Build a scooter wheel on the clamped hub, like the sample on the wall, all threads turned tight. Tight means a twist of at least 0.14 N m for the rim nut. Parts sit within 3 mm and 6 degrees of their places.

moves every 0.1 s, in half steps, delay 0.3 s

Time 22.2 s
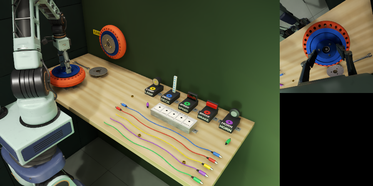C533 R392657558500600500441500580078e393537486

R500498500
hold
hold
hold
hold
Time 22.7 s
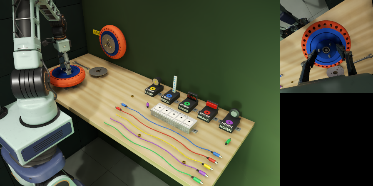C533 R392659558500600500441500580078e393537486

hold
R500500500500500500516
hold
hold
R501500498
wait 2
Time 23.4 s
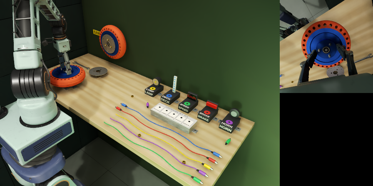C533 R392659558500600500441500580093e393537486

hold
R503478503500500500540
R508458507500498500540
R529454523500494500540
R551466540500490500536
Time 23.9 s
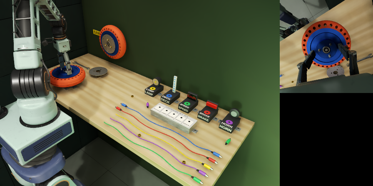C533 R392657558500600500441500580095e393537486

R567488555500488500500
R574508561500486500500
R576524562500484500500
R573534558500482500500
R569544555502482501500
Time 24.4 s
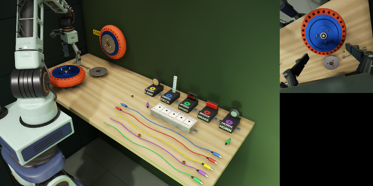C533 R406651569500600500433500574138e400540491

R565550554502484501500
R564556552502486499500
R561560549502486499500
R547562539502490499500
R533556528502494499500
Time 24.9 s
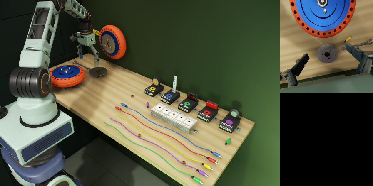C533 R427664585500600500421500562138e411557505

R516546515
R507534506
R502518501
R500506500500500500500
hold
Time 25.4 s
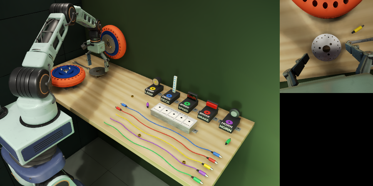C533 R433676590500600500419500558138e416570512

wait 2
R500500500
R500504500
R498508499
R498508499
R498508499
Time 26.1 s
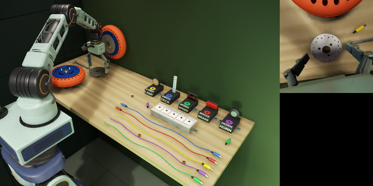C533 R433677590500600500419500558138e416571512

R498508499
hold
R500502500
R500500500500500500476
hold
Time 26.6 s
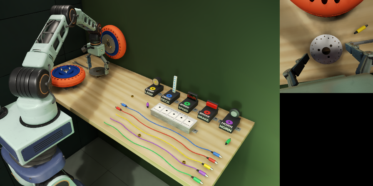C533 R433679590500600500419500558138e416572512

hold
hold
hold
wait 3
R500500500
hold
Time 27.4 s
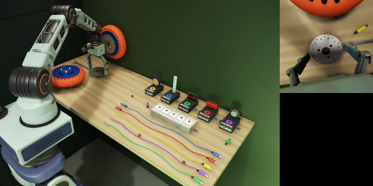C533 R433679590500600500419500558120e416572513

R500500500500500500495
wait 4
R500476500
R500448500
R501420498502502501500
R497406495500504500500
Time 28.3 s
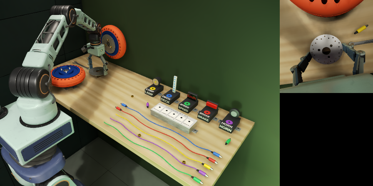C533 R433679590500600500419500558119e416571512

R480406484500506500500
R459418469500508500500
R437446451498508499500
R424474438498508499500
R418496432498510501500
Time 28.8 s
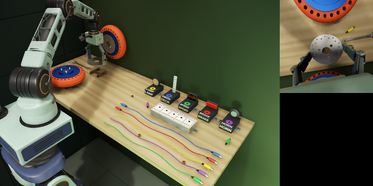C533 R430657588500600501421499561119e412556504

R416500432498510501500
R418502432500508500500
R418502432500508500500
R426504439498508501500
R438510449498506501500
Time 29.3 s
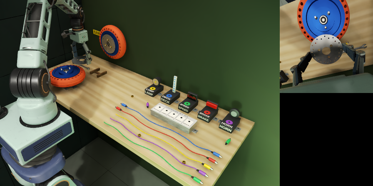C533 R409652571500600501427500568119e401540491

R459518467
R478520483
R492514493
hold
hold
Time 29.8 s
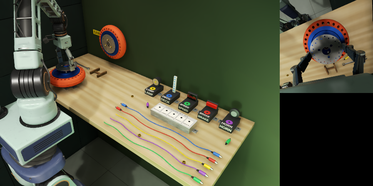C533 R393655558500600501430500572119e395536485

hold
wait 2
R501500502
R501502502
R499506502
R500506500
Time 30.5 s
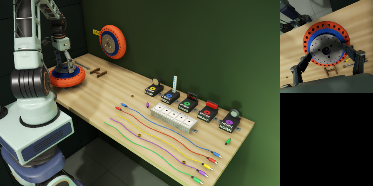C533 R392657557500600500430500572119e395536485

R500508500
R500508500
R500510500
R500510500
R501508498
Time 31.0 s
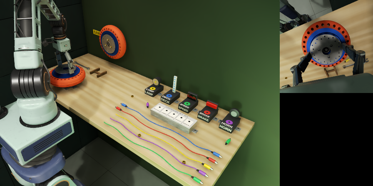C533 R392659558500600500430500572119e395537486

R500508500
R500508500
R500500500
hold
hold
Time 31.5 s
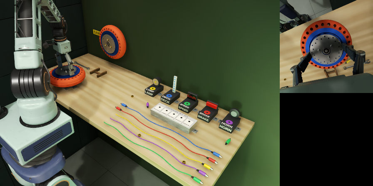C533 R392661558500600500430500572119e395538488

hold
hold
hold
R500500500500500500515
hold
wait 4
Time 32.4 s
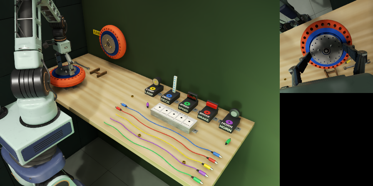C533 R392661558500600500430500572134e395538487

R500476500500502500460
R505454497500502500460
R528442489500504500460
R555448483500506500460
R578470475500508500460
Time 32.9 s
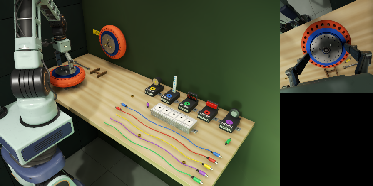C533 R393655557500600500431500572117e395536485

R592494468500510500460
R597508468498510499460
R599514466498510499460
R597518466500510500500
R597520466500512500500
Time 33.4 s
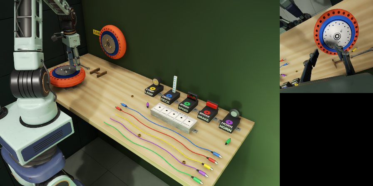C533 R416650549500600500437500578046e403530478

R597520468500512500500
R597522468500512500500
R597522468500512500500
R595522467499510498500
R597522468499510498500
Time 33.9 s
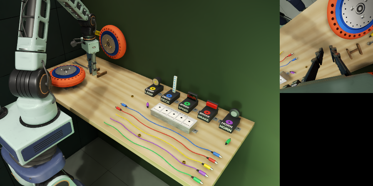C533 R442656540499600501446499584028e413531477

R596522470500512500500
R599522468500512500500
R595522467501510498500
R592524468501508498500
R590526468501508498500
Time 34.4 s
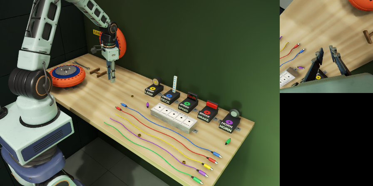C533 R469662531499600500455500589028e425535479

R579534473500506500500
R557540481500504500500
R534538491
R514532496
R501518498
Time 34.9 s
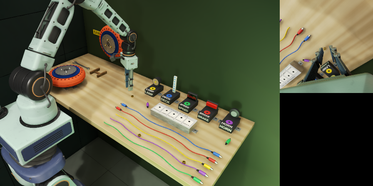C533 R488670524499600500460500592028e438542481

hold
hold
hold
hold
R500514500
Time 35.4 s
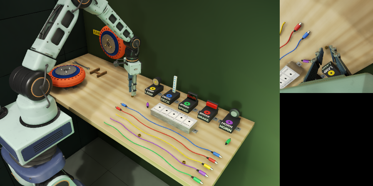C533 R490674524500600500460500592028e440544483

R500526500
R500528500
R501520502
R499510502
hold
hold
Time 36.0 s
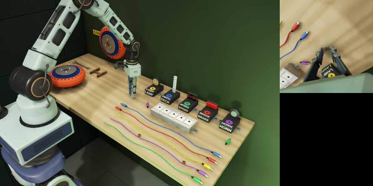C533 R490679524500600500460500592028e442547485

R500500500500500500473
hold
hold
hold
hold
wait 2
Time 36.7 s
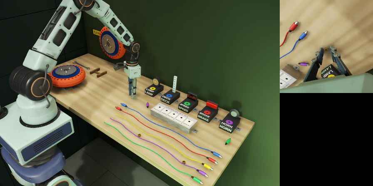C533 R490680524500600500460500592019e442547485

hold
hold
hold
R500476500500492500500
R498450499500482500500
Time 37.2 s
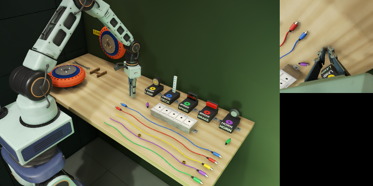C533 R490680524500600500460500592012e442547485

R485426502500458500500
R469420508500432500500
R443432517500414500500
R423454521500408500500
R416470524498404499500
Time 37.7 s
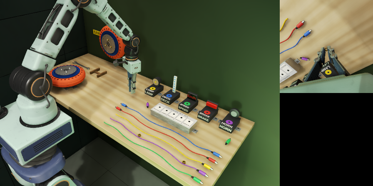C533 R487668524500600501440500580012e438539478

R414478523498402499500
R418482524499404502500
R418482524499402502500
R421484521499404502500
R423484521500404500500
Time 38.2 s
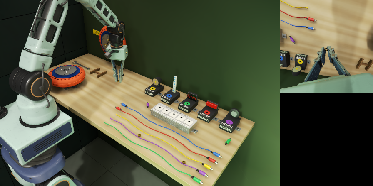C533 R467657530501600500400501504012e430532471

R423486521500402500500
R425486522499404502500
R425484522499404502500e486496498
R423484521501402502500
R421486521500402500500
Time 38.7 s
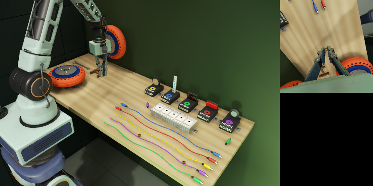C533 R445653536501600500436500423012e427529469

R419488522500402500500
R414492525499404502500
R411496526499402502500
R407498527502404501500
R405500527502408501500
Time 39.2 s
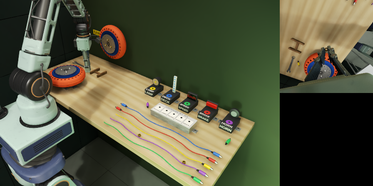C533 R421649543501600500532500405012e424530471

R412504523499422502500
R427512521499440502500
R452518513499466502500
R475520507502488501500
R493514502502498501500
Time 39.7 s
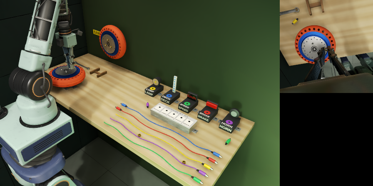C533 R399649550500600500587500451012e423535480

R498506499
hold
hold
hold
hold
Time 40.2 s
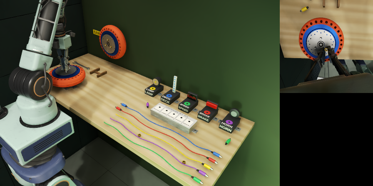C533 R394653551500600500592500460012e423536482

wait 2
R500502500
R500504500
R500506500
R500508500
R500508500
R500506500
R500506500
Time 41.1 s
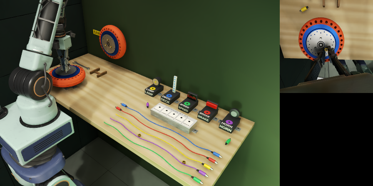C533 R394654551500600500592500460012e423537483

hold
hold
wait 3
R502502501500544500500
R500502500500590500500
R500502500500606500500
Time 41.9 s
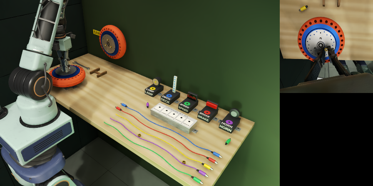C533 R394655551500600500592500460012e423537483

R500502500500606500500
R500502500500608500500
R501502502500610500500
R501502502500608500500
R501502502500606500500
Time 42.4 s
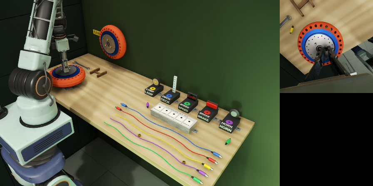C533 R394655551500600500532500405012e415534482

R501502502500606500500
R501502502500608500500
R501502502500608500500
R502502501500606500500
R502502501500606500500
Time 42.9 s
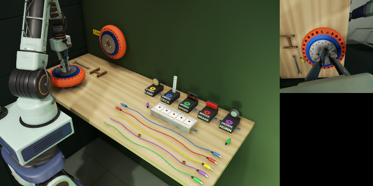C533 R394655551500600500436500423012e408533481

R502502501500608500500
R502502501500608500500
R502502501500610500500
R502502501500608500500
R502502501500606500500e466502501
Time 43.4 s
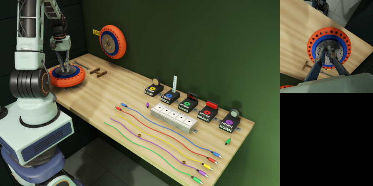C533 R394655551500600501401500513012e400533481

R502502501500606500500
R502502501500608500500
R502502501500608500500
R502502501500608500500
R502502501500608500500
